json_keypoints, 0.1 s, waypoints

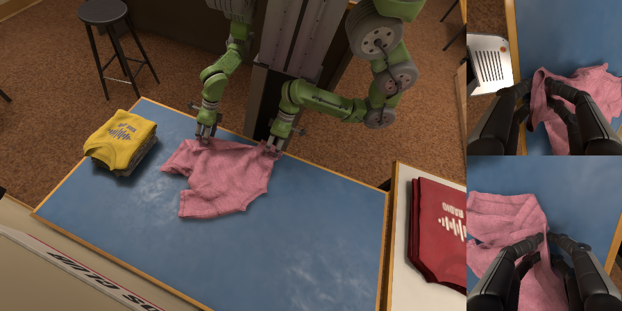R 287 -189 851, 34 0 -94, -94 0 -34, 0, tips 18 -6 148, 18 10 147, -18 6 148, -18 -10 147. L 221 75 848, 40 0 -92, 92 0 40, 0, tips 18 7 146, 18 -10 147, -18 -9 147, -18 8 147. Base. Camera 763 94 1615, -51 -17 -85, -40 91 6
{"right": {"points": [246.2, -188.5, 963.9, 296.2, -189.0, 854.3, 277.3, -189.0, 847.6], "thumb": [18.1, -6.2, 147.8], "index": [18.4, 9.9, 147.5], "middle": [-18.4, 6.0, 147.6], "ring": [-18.4, -10.5, 147.3]}, "left": {"points": [172.9, 75.2, 957.4, 230.4, 75.0, 851.6, 211.7, 75.0, 843.4], "thumb": [18.3, 6.6, 146.4], "index": [18.4, -9.8, 146.9], "middle": [-18.4, -8.8, 146.7], "ring": [-18.4, 7.7, 147.1]}, "base": [0.0, 0.0, 0.000]}

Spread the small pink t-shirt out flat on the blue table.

{"right": {"points": [247.7, -188.2, 963.4, 296.9, -188.6, 853.5, 278.0, -188.6, 846.9], "thumb": [18.3, 24.0, 128.7], "index": [18.4, -31.6, 119.7], "middle": [-18.4, -33.8, 118.9], "ring": [-18.4, 28.3, 120.8]}, "left": {"points": [172.9, 75.0, 957.3, 231.8, 74.8, 852.1, 210.6, 74.8, 842.8], "thumb": [18.3, 9.6, 146.5], "index": [18.4, -7.8, 146.9], "middle": [-18.4, -7.7, 146.7], "ring": [-18.4, 10.4, 145.7]}, "base": [0.2, 0.0, 0.000]}
